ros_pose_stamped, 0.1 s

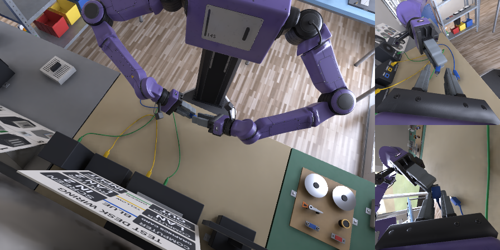R 386 -55 91, -3 87 -49, 38 -44 -81, 20. L 402 -21 96, -16 -91 -38, -75 37 -55, 36. Base. Camera 777 -4 869, -39 -6 -92, -29 96 6
right_pose: {position: {x: 0.3864, y: -0.0550, z: 0.0911}, orientation: {x: -0.845, y: -0.174, z: -0.085, w: 0.498}}
right_gripper: {position: 0.0198}
left_pose: {position: {x: 0.4025, y: -0.0208, z: 0.0959}, orientation: {x: 0.305, y: -0.774, z: 0.472, w: 0.292}}
left_gripper: {position: 0.0356}
base: {forward: 0.0000, left: 0.0000, turn_left: 0.000}

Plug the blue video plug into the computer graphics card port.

right_pose: {position: {x: 0.3976, y: -0.0493, z: 0.0930}, orientation: {x: -0.860, y: -0.168, z: -0.096, w: 0.471}}
right_gripper: {position: 0.0005}
left_pose: {position: {x: 0.4110, y: 0.0231, z: 0.1118}, orientation: {x: 0.371, y: -0.749, z: 0.456, w: 0.304}}
base: {forward: 0.0001, left: 0.0000, turn_left: 0.000}
